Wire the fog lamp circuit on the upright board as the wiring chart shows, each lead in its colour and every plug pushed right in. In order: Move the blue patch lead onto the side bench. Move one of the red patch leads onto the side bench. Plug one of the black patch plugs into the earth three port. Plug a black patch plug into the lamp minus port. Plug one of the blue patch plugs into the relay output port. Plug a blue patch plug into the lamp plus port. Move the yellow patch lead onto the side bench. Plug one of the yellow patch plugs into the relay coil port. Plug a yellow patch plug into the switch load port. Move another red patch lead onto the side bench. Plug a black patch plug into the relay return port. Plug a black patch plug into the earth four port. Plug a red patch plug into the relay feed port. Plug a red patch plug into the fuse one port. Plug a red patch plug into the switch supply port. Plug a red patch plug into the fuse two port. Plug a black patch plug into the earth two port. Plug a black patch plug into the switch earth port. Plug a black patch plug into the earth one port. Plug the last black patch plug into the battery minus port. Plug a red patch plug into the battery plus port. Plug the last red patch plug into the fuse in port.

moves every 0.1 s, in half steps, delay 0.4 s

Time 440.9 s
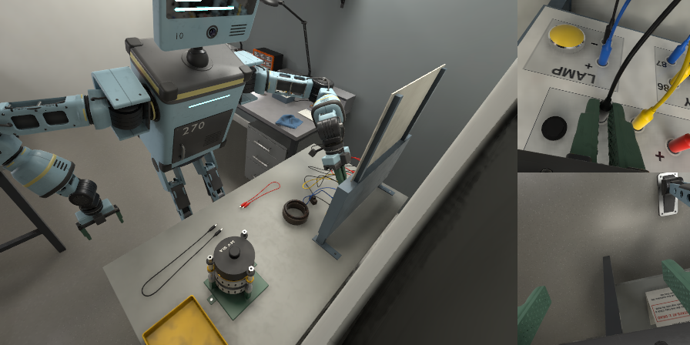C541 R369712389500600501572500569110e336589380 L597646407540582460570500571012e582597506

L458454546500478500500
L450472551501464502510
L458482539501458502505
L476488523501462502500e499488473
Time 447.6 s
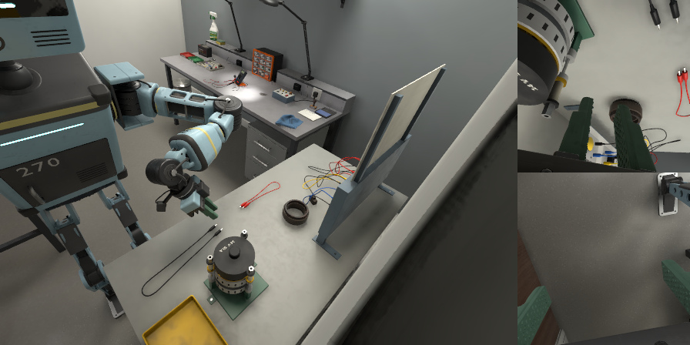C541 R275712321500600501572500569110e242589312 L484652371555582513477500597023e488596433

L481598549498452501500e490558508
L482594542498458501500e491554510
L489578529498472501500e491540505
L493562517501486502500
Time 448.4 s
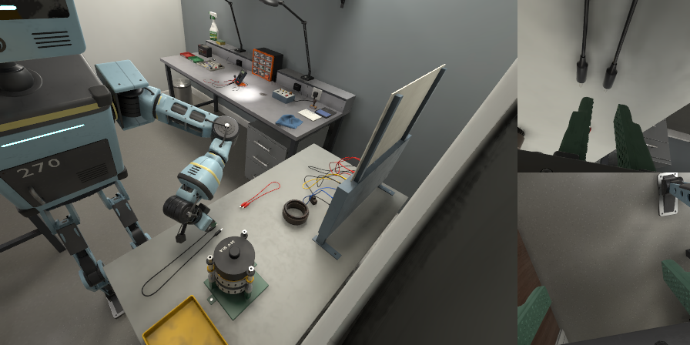C541 R275712321500600501572500569110e242589312 L477691391535583544422500563023e485615432

hold
L500506500501502502497
L499514498
L499524498
L501528497
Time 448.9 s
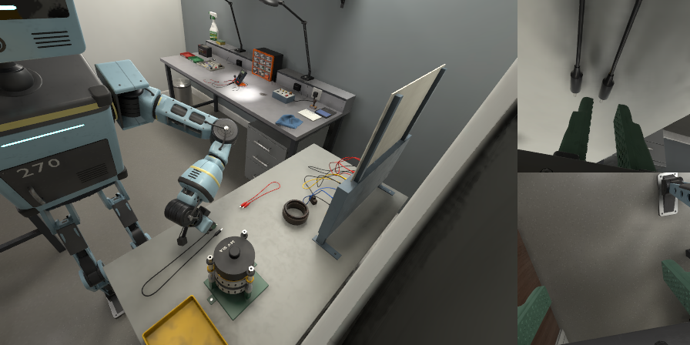C541 R275712321500600501572500569110e242589312 L476694391535583544421500561023e485617432

L500524500
L500518500
L499510498
L499506498498500501500
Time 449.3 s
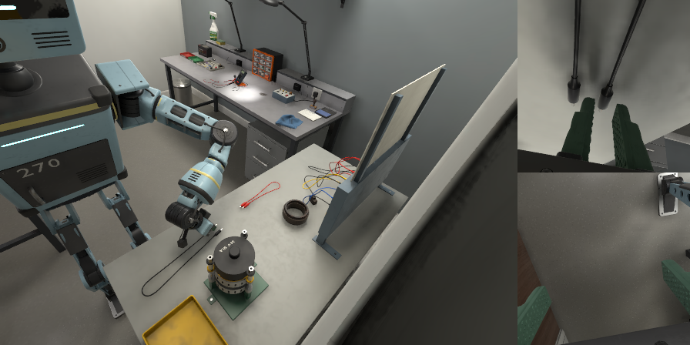C541 R275712321500600501572500569110e242589312 L476697391534583544421499562020e484618431

L499506498498500501481
hold
hold
hold
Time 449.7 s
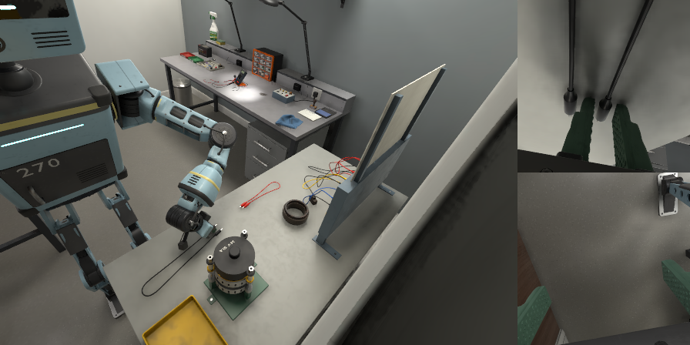C541 R275712321500600501572500569110e242589312 L476700391535583545421499562019e483620431

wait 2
L502470499495502504500
L500432500490504508500e516456535
L501404502483510512500e519438557
L497400503477516520500e515440575
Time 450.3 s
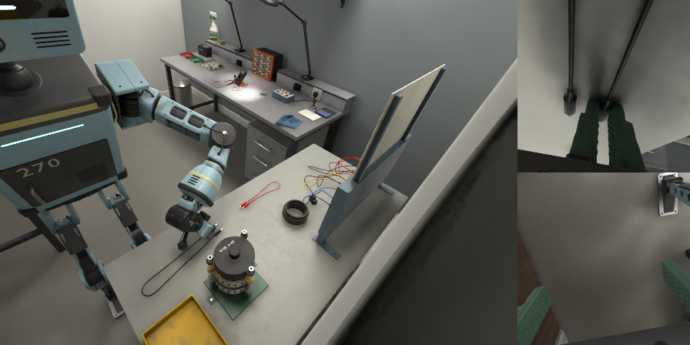C541 R275712321500600501572500569110e242589312 L476700390534583544421500562011e483620431

L497410503478524522500e510446579
L497422505484530516500
L497440503500530500500
L497458503515528482500
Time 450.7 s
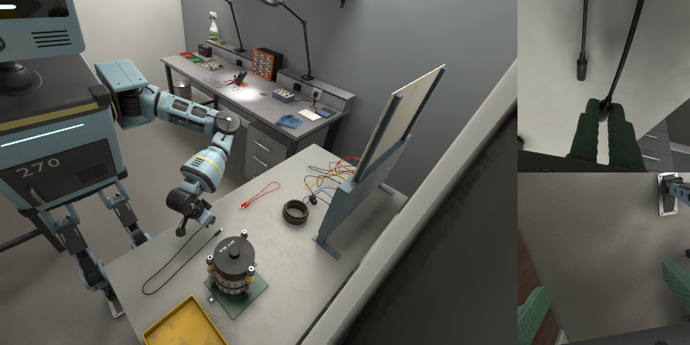C541 R275712321500600501572500569110e242589312 L476685390530589534425500566011e486612438

L496472501522524471500
L496480501519516470500
L498490501511508482500
hold
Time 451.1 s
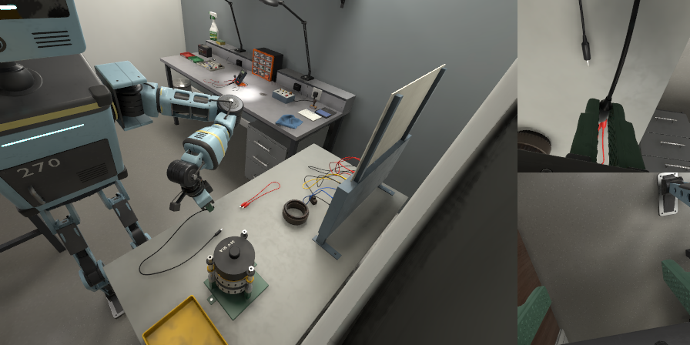C541 R275712321500600500572500569110e242589312 L476669391531593522441500581011e487603450

hold
hold
L500500500
B500501500
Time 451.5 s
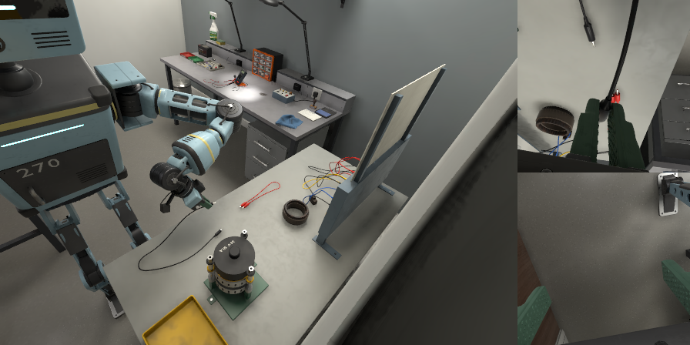C541 R275712321500600501572500569110e242589312 L475666391548583528450500586011e488603441

B500503500
B501506500
B501508500
B501510500
B501512500
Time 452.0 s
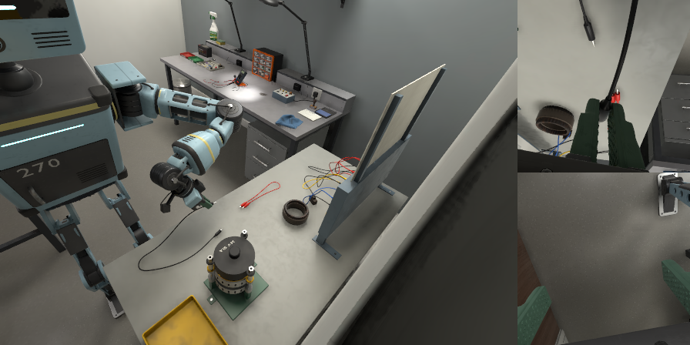C541 R275712321500600501572500569110e242589312 L475666392548583528450500586011e488603441

B502515500
B502517500
B502519500
B502521500
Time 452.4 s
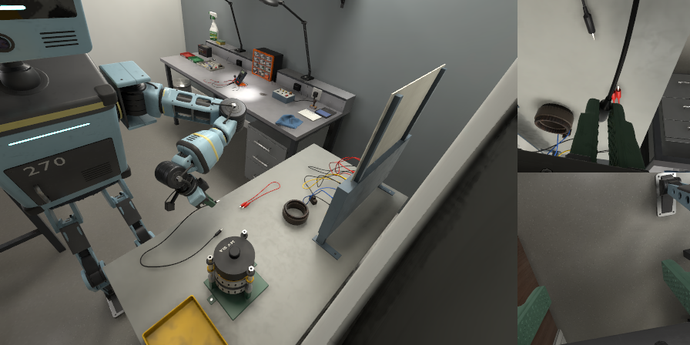C541 R278712323500600501572500569110e244589314 L478666394548583528450500586011e491603443

B502523501
B503525501
B503526500
B503528500
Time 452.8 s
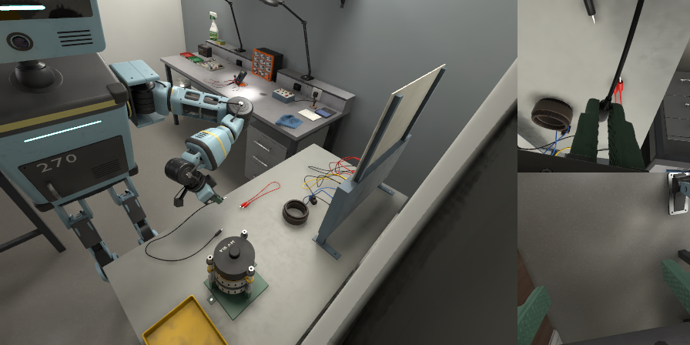C541 R284712328500600501572500569110e250589319 L484666399548583528450500586011e496603448

B503530500
B503531500
B504533500
B504534501
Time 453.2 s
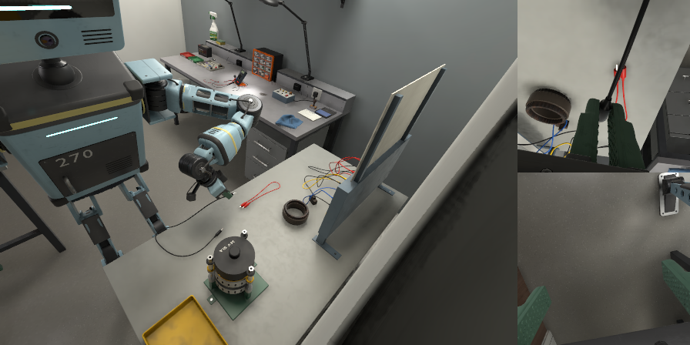C541 R293712335500600501572500569110e258589325 L493666406548584528450500586011e505603455

B504535501
B504536500
B504538500
B504538500
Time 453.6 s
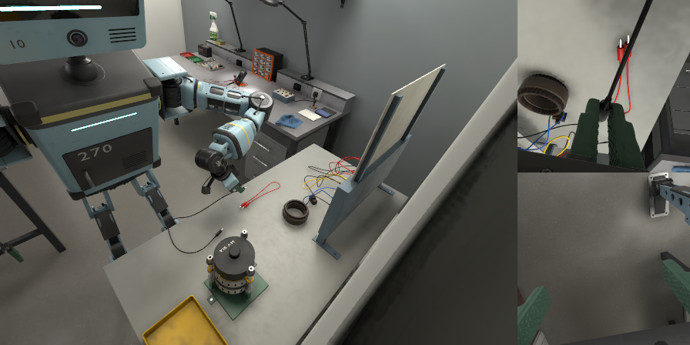C541 R304712344500600501572500570110e269589334 L504666415548583528450500586011e515603463

B504539500
B504539500
B504540501
B504540501
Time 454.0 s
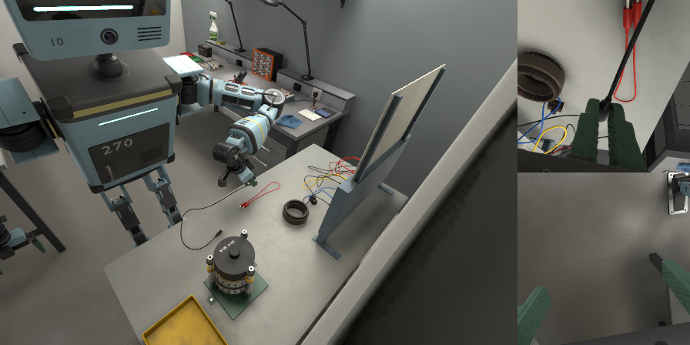C541 R317712353500600501572500570110e282589343 L517666425548583528449500586011e528603473

B505540500
B505540500
B504541500
B504540501
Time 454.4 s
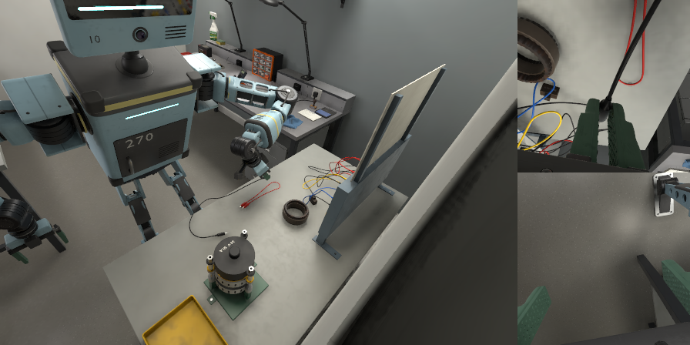C541 R331712364500600501572500570110e296589354 L531666436548583528449500586011e541603484

B504540501
B504539500
B504538500
B504538500
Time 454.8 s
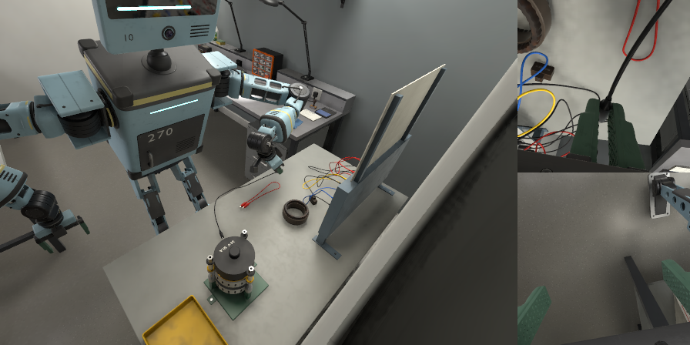C541 R345712375500600501572500570110e310589365 L545666447547583528449500586011e555603495

B504537500
B504536500
B504535501
B504534501
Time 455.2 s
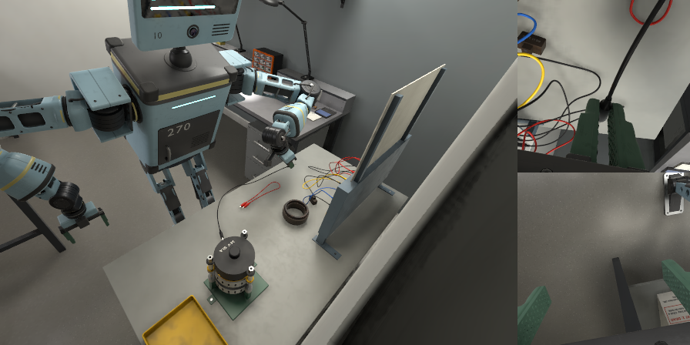C541 R358712386500600501572500570110e323589375 L558666457547584528449500586011e569603506

B504532500
B503530500
B503529500
B503528500
